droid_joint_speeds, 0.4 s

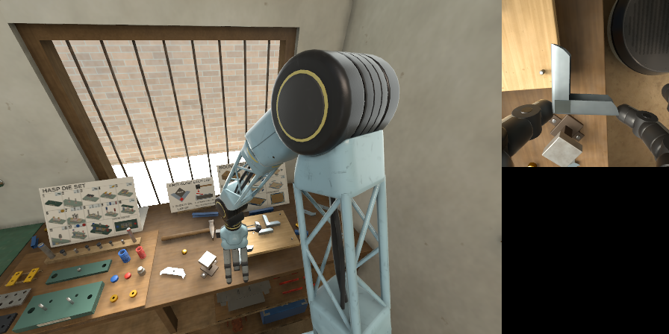R joints -8 18 13 133 -8 31 -147, 483 147 147, -2 -1 -100, -99 10 1, 71, tips 0 -48 175, 30 95 176, 0 46 178, -30 95 176. Torso joints 479. Base. Head -12 33. Camera 26 185 870, 82 -18 -55, -21 -98 0

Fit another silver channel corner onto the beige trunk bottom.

[0.21, 0.21, -0.12, -0.29, -0.01, 0.14, -0.05, 0.63, 0.000, 0.000, 0.000, 0.000, 0.000, 0.000, 0.000, 0.000, 0.000, 0.000, 0.000, 0.000, 0.000, 0.000, 0.000, 0.000, 0.00, 0.00]
